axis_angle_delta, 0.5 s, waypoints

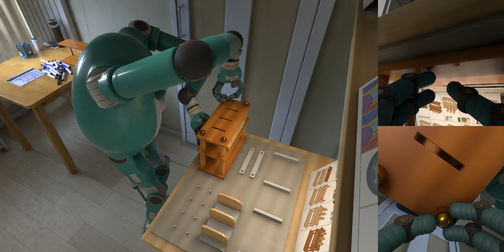R 415 -70 188, 0 1 -100, -98 -18 0, 8, tips 0 -13 129, 12 16 131, -12 9 129. L 360 -185 43, 47 -64 -61, 80 60 0, 12, tips 0 15 145, 12 -14 146, -12 -14 147. Base. Camera 323 -867 753, -6 75 -66, 100 4 -5

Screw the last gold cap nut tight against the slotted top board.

right position: 0.3 -0.2 0.0; rotation: 0.00 0.01 -1.00 45.5; gripper: 0.0; thumb: 0.0 0.7 -0.5; index: 0.0 -1.0 -0.5; middle: 0.0 -0.4 -0.2
left position: -0.1 0.0 -0.4; rotation: 0.79 0.43 -0.44 0.8; gripper: 1.5; thumb: 0.0 0.0 0.0; index: 0.0 -0.7 0.2; middle: 0.0 0.0 0.0
base: 0.0 0.0 0.0
